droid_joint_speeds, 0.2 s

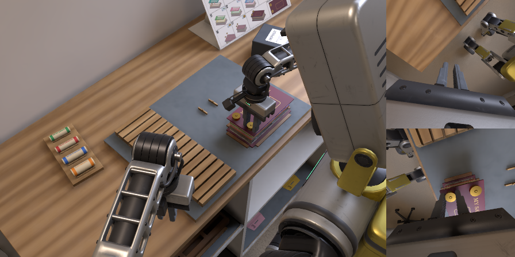R joints 80 55 -85 123 -96 90 166, 362 -195 96, 0 1 -100, 99 -15 0, 23. L joints 129 61 -105 128 -64 94 1, 313 218 250, 0 0 -100, -91 -42 0, 14. Torso joints 360. Base. Camera 23 454 956, 42 -48 -77, -79 -61 -5

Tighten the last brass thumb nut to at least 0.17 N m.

[0.00, 0.00, 0.00, 0.00, 0.00, 0.00, 0.02, 0.70, 0.00, 0.00, 0.00, 0.00, 0.00, 0.00, 0.00, 0.87, 0.000, 0.000, 0.000, 0.00]
